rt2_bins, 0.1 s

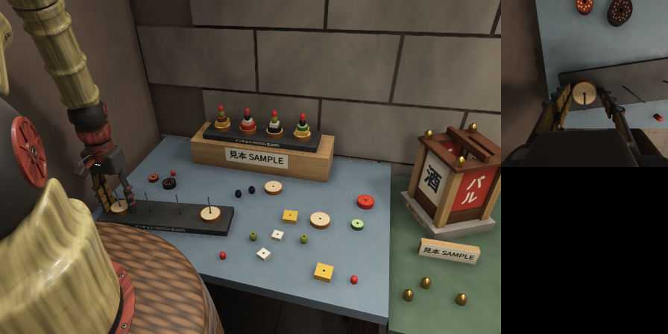R 486 358 42, 0 0 -100, 10 -99 0, 60. Base. Camera -76 -282 685, 75 32 -58, 36 -93 -5

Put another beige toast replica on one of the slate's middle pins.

0 128 128 128 128 128 128 129 128 128 128
